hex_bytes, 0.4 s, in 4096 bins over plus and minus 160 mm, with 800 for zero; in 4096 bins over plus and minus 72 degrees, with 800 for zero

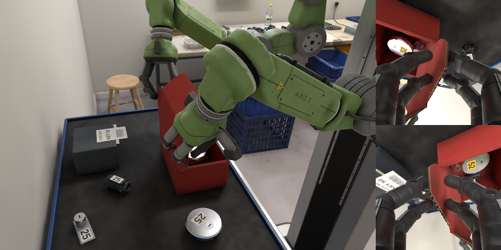R -74 354 720, -3 87 -50, 99 -4 -13, 15, tips 18 -16 147, 18 15 147, -18 16 147, -18 -16 147. L -1 353 468, -28 87 41, -78 4 -63, 15, tips 18 16 147, 18 -15 147, -18 -15 147, -18 16 147. Base. Camera 518, 1 53 85, 100 -2 0

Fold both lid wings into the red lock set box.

80B94880A977736B91E1E8008008008008008008008008008008008007FE6B881667573147FE2380C7F37F6800800800800800800800800800800800800
